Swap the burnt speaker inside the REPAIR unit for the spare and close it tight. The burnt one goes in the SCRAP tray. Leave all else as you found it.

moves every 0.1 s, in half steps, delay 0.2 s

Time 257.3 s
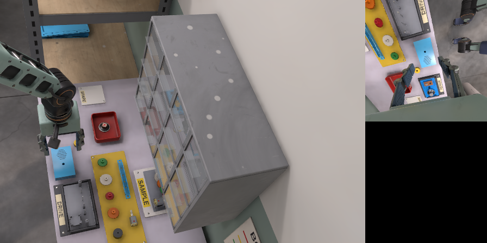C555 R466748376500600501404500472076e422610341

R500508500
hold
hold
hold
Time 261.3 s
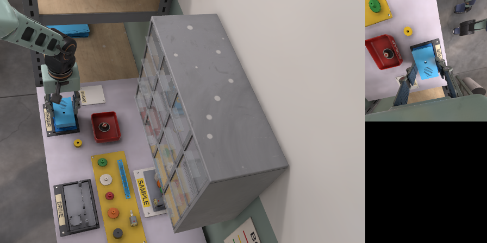C555 R461752413500600500404500472055e426618363

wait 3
R502502499
hold
R502506499
R502508499
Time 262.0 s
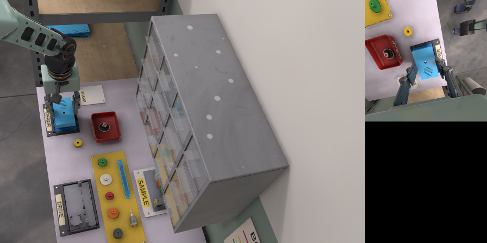C555 R461753412500600500404500472055e426618363

R500510500
R500510500
R500512500
R500508500
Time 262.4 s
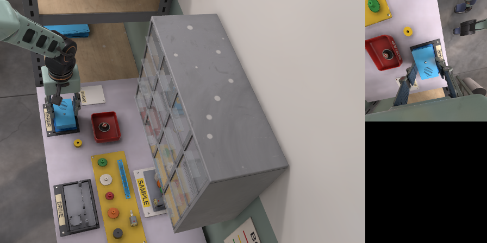C555 R461755412500600500404500472055e427620363

R500504500
hold
hold
R500502500500500500514
hold
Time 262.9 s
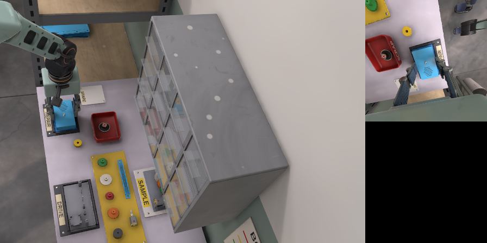C555 R461756412500600500404500472055e427620364

R500500500
hold
R500488500
R500472500
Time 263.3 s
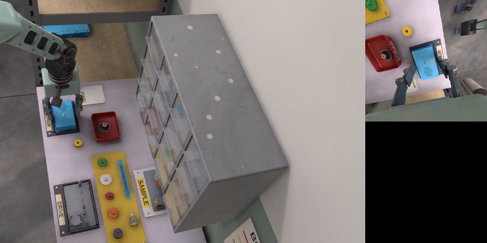C555 R461756412500600500404500472070e427620364

R506462490500488500470
R515464472500468500500
R531474449498440501500
R543490430498412501500
